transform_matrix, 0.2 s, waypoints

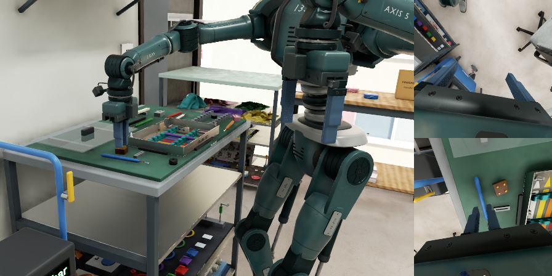R 587 -49 905, 0 -1 -100, -62 -78 1, 18. L 360 479 1089, 0 0 -100, 0 100 0, 110. Base. Camera 725 994 1251, -34 -89 -30, -94 34 4
right matrix: 0.782 -0.623 -0.003 0.587 -0.623 -0.782 -0.006 -0.049 0.001 0.006 -1.000 0.905; gripper: 0.018
left matrix: -1.000 -0.001 0.000 0.360 -0.001 1.000 0.000 0.479 0.000 0.000 -1.000 1.089; gripper: 0.110
base: 0.000 0.000 0.000

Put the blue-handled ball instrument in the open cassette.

right matrix: 0.782 -0.623 0.005 0.588 -0.623 -0.782 -0.006 -0.050 0.007 0.001 -1.000 0.900
left matrix: -1.000 0.000 0.000 0.360 0.000 1.000 0.000 0.478 0.000 0.000 -1.000 1.089
